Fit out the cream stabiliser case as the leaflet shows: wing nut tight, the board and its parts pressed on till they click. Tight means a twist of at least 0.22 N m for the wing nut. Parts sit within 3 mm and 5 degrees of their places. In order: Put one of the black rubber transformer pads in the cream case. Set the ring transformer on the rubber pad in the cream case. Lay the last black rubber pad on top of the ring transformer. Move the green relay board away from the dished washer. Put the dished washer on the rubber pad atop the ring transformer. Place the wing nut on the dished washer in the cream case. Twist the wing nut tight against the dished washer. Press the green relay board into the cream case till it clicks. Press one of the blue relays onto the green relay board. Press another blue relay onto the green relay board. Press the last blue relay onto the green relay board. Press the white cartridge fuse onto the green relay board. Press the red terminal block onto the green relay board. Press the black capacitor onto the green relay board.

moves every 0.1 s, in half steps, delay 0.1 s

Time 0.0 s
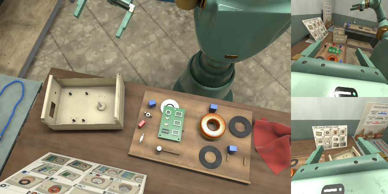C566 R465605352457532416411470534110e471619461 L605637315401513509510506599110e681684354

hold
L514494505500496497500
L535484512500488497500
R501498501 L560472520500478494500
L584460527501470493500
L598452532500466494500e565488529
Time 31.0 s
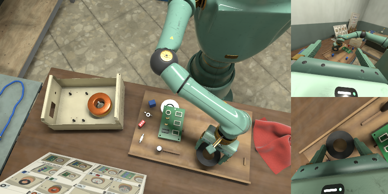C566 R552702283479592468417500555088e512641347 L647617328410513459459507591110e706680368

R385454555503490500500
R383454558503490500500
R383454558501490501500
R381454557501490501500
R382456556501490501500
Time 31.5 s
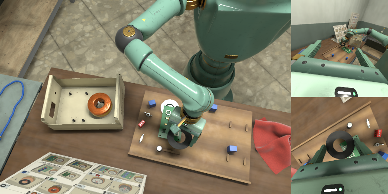C566 R523690297482593467412500547088e484633363 L647617328410513459459507591110e706680368

R382456556501490501500
R381456557501490501500
R383458558500490500500
R380462559500490500500
R380466559501490501500
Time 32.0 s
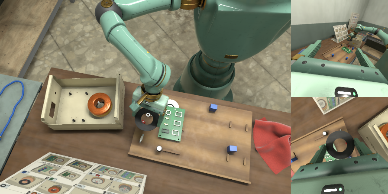C566 R493679312486593465408500539088e465631390 L647617328410513459459507591110e706680368

R378476557501490501500
R377488559501488501500
R376500560500488500500
R380510559500490500500
R399528549499492501500
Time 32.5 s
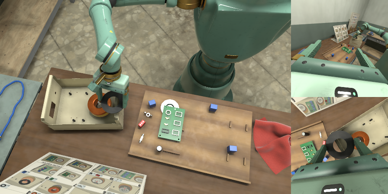C566 R461676327490593464404500529088e458635415 L647617328410513459459507591110e706680368

R418548540500494503500
R438578530501496501500
R452598524500496500500
R471594514
R488572508
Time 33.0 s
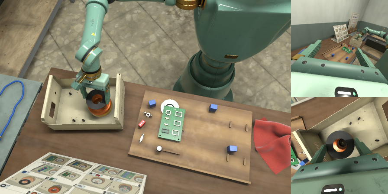C566 R444691335491593464403500524088e458638426 L647617328410513459459507591110e706680368

R500538503
R501512501
hold
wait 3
R503498500
hold
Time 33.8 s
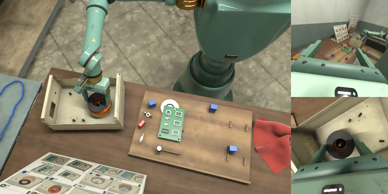C566 R443701336491593464403500524088e458639427 L647617328410513459459507591110e706680368

R501500499
hold
hold
R500506503499500501500
R500512503
